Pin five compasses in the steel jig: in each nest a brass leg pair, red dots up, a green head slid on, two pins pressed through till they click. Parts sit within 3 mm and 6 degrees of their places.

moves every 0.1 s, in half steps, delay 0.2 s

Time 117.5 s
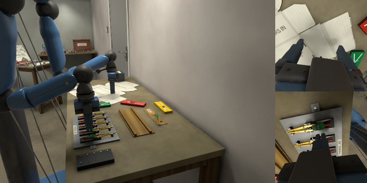C518 R447595430500600500405500468003e370557417 L455595556500600500512500401094e384559530

R498502504
hold
hold
R501502499
R503506500
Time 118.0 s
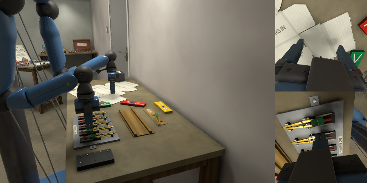C518 R446596432500600500405500468003e370557417 L455595556500600500512500401094e384559530

R501510501
R500510500
R500506500
hold
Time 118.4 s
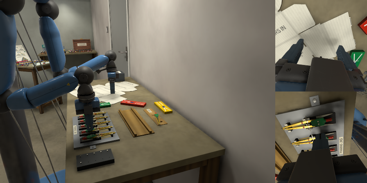C518 R446597432500600500405500468003e370557417 L455595556500600500512500401094e384559530

hold
R500506500
R499512499
R499514499
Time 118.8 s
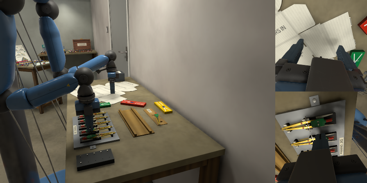C518 R446598432500600500405500468003e370557417 L455595556500600500512500401094e384559530

R500514500
R500510500
hold
hold
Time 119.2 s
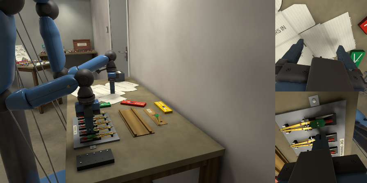C518 R446599432500600500405501468003e369557417 L455595556500600500512500401094e384559530

R500504500
R500500500499500501510
R500498500500500500508
hold
hold
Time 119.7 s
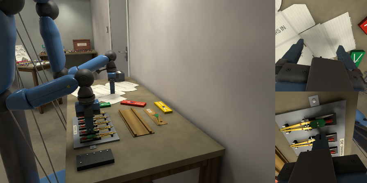C518 R446599432500600500405500468003e369557417 L455595556500600500513500401094e383560530

hold
R500500500
hold
hold
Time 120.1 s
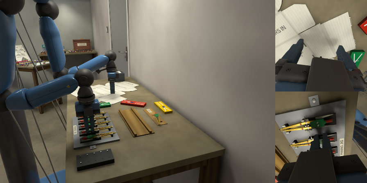C518 R446599432500600500405500468011e369557417 L455595556500600500512500401094e384560530

R501486486
R503474468
R503478451
R505486438
R507492422
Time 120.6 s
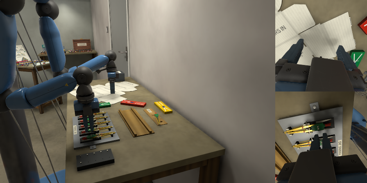C518 R447595425500600501405501468011e369557420 L455595556500600500512500401094e384559530

R508496411
R508500408
R509500407
R509500407
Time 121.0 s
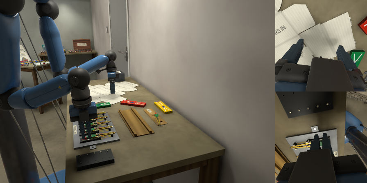C518 R449594407501600501405501468011e374558426 L455595556500600500512500401094e383559530

R508502408
R506506421
R505510438
R506516456
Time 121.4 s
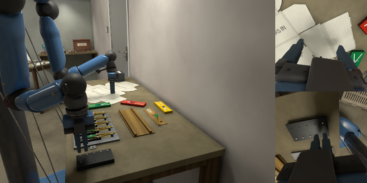C518 R450595389500600501405501468011e382559426 L455595556500600500512500401094e383559530

R504520472
R501514486
hold
hold
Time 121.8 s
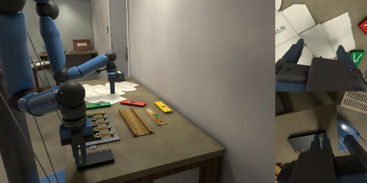C518 R451599380500600501405501468011e387559424 L455595556500600500512500401094e384559530

R500498500
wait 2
R500506500
R500512500
R500510500
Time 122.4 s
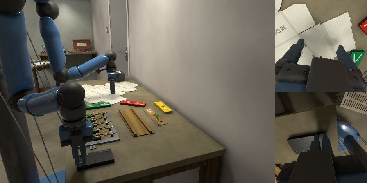C518 R451598380500600500405500468011e387559424 L455595556500600500512500401094e384559530

R500506500
hold
hold
R500500500500500500489
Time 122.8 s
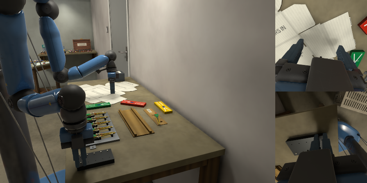C518 R451601380500600500405500468011e387559425 L455595556500600500512500401094e384559530

hold
hold
hold
hold
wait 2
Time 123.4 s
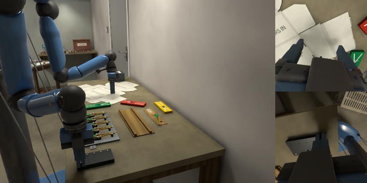C518 R451601380500600500405500468003e387559425 L455595556500600500512500401094e384559530

hold
R500488500
R500478503
R496476517
R494478532
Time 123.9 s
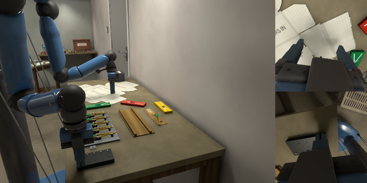C518 R451599380500600500405500468003e387559424 L455595556500600500512500401094e384559530

R492484551
R490490569
R487494583
R485496593
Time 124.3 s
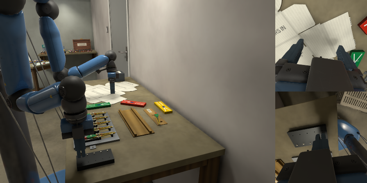C518 R450595387500600500405500468003e384559426 L455595556500600500513500401094e384559530

R485498598
R485500598
R486502597
R488502599
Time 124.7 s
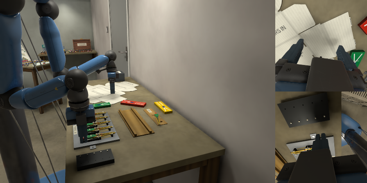C518 R446594410500600499405500468003e370557424 L455595556500600500512500401094e384559530

R486500600
R486500597
R487502583
R490504566
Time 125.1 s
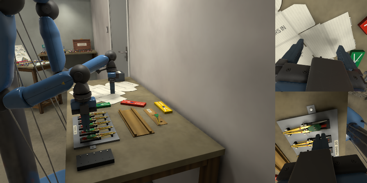C518 R443594432500600499405500468003e368556415 L455595556500600500512500401094e384559530

R495506548
R497506532
R498504515
hold
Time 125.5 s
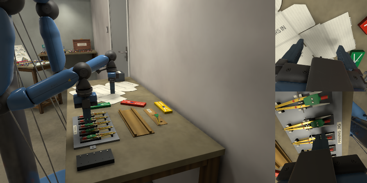C518 R441595445500600500405500468003e372557411 L455595556500600500512500401094e384559530

hold
hold
R500502500
R501506501
R500510500
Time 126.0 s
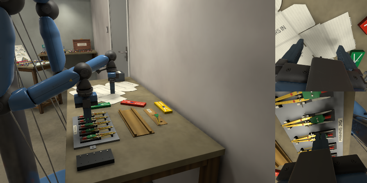C518 R441596446500600500405500468003e372557411 L455595556500600500512500401094e384559530

R500510500
R500506500
hold
hold
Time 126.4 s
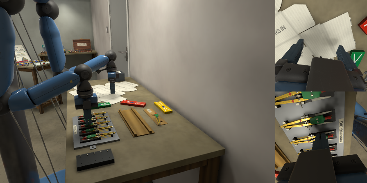C518 R441598446500600500405500468003e372557411 L455595556500600500512500401094e384559530

R500506500
R500512500
R500514500
R500514500
R500510500
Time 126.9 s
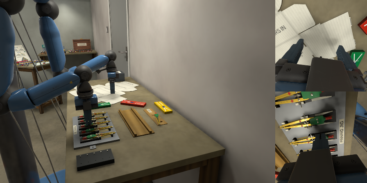C518 R441599446500600500405500468003e371557411 L455595556500600500512500401094e384559530

hold
hold
R500504500
R500500500499500501510
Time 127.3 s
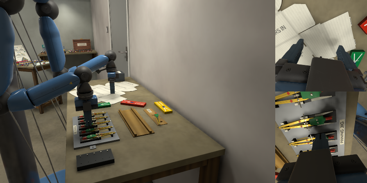C518 R441599446500600500405501468003e371557411 L455595556500600500512500401094e383559530

R500498500499500501508
hold
hold
hold
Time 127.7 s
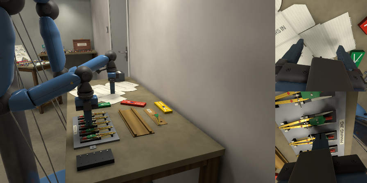C518 R441599446500600500405500468003e372557411 L455595556500600500513500401094e383560530

hold
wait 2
R508488485
R517476468
R527476453
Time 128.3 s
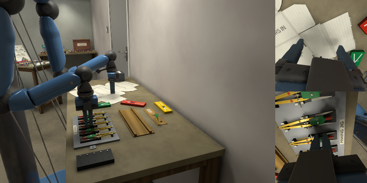C518 R442599446500600500405500468011e372557411 L455595556500600500512500401094e384559530

R536484439
R545492425
R550498416
R553500410
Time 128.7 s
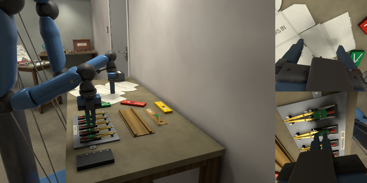C518 R450594432500600500405500468011e374558418 L455595556500600500512500401094e383559530

R553500410
R555500412
R553502413
R545506425
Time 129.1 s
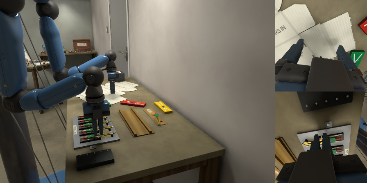C518 R461594412500600501405500468011e386559422 L455595556500600500513500401094e383559530

R536510439
R526516457
R517520474
R508512488
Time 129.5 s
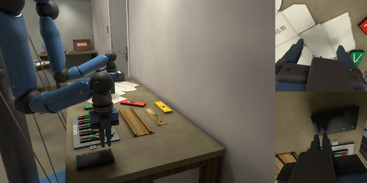C518 R470597398500600500405500468011e396560420 L455595556500600500512500401094e384559530

hold
R500500500
hold
hold
R500504500
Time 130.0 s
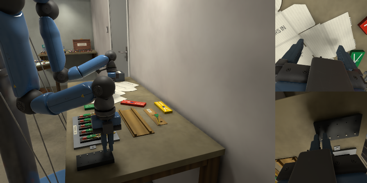C518 R471599397500600500405500468011e397560420 L455595556500600500512500401094e384559530

R500510500
R500510500
R500508500
hold
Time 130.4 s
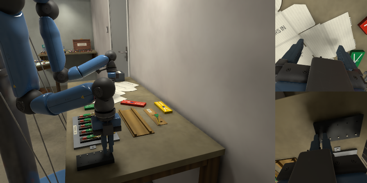C518 R471600397500600500405500468011e396560420 L455595556500600500512500401094e384559530

hold
R500500500501500499489
hold
hold
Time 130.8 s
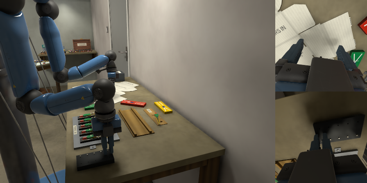C518 R471601397500600500405500468011e396560420 L455595556500600500512500401094e384559530

hold
hold
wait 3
R500488500
R497478503
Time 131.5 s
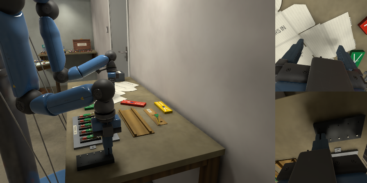C518 R471601397500600500405500468003e396560420 L455595556500600500512500401094e384559530

R491474514
R482476528
R473484544
R462490559
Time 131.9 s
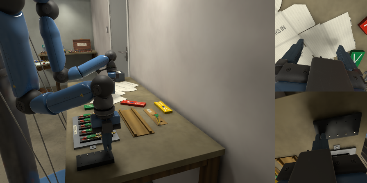C518 R470597398500600500405500468003e396560420 L455595556500600500512500401094e384559530

R456494573
R451498583
R448500586
R448500586
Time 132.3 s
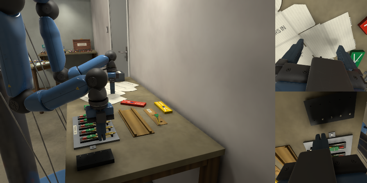C518 R462594411500600500405500468003e386559422 L455595556500600500512500401094e384559530

R448500586
R449500583
R455502572
R467504558501500501500
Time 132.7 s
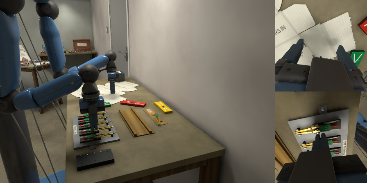C518 R449594432500600500405500468003e373558416 L455595556500600500512500401094e384559530

R479506542
R485508528
R491506514
hold
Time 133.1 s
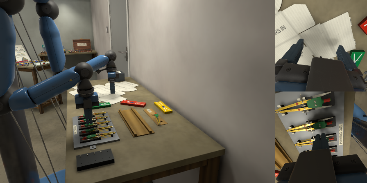C518 R442595444500600500405500468003e372557412 L455595556500600500512500401094e384559530

hold
hold
R501502501500500497500
R501506501502500496500
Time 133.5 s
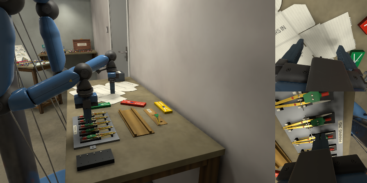C518 R442596445500600500405500468003e372557411 L455595556500600500512500401094e384559530

R500510500
R500510500
R500506500
hold
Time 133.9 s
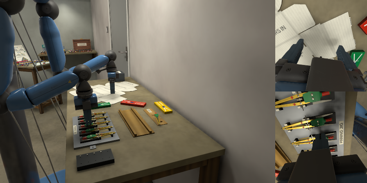C518 R442598445502600501405502468003e370556411 L455595556500600500512500401094e384559530

hold
R500506500
R500512500
R499514499
R499514499
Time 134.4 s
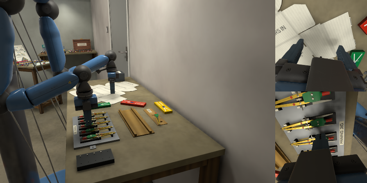C518 R442598445502600501405502468003e370556411 L455595556500600500512500401094e384559530

hold
hold
R500504500
R500500500500500500510
R500498500499500499508
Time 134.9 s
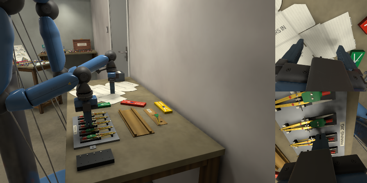C518 R442599445502600501405502468003e370556411 L455595556500600500512500401094e383559530

hold
hold
hold
hold
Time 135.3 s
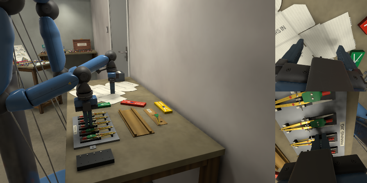C518 R442599445502600500405502468011e370556410 L455595556500600500512500401094e384560530

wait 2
R506486483
R514476468
R522478453
R528486439500500503500
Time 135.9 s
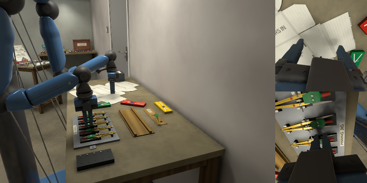C518 R443597442502600501405503468011e370556412 L455595556500600500512500401094e384559530

R536492426
R542496415
R542498410
R542500410
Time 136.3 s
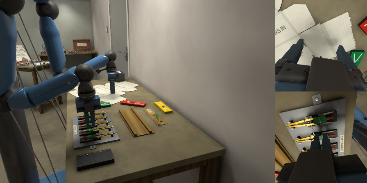C518 R450594428501600501405501468011e374558420 L455595556500600500512500401094e383559530

R542502410
R540502411497500503500
R536506424
R529510440
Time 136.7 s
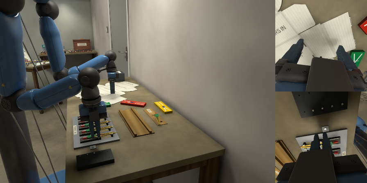C518 R459594408501600501405501468011e385559423 L455595556500600500512500401094e383559530

R520516457
R512520472
R506512486
hold
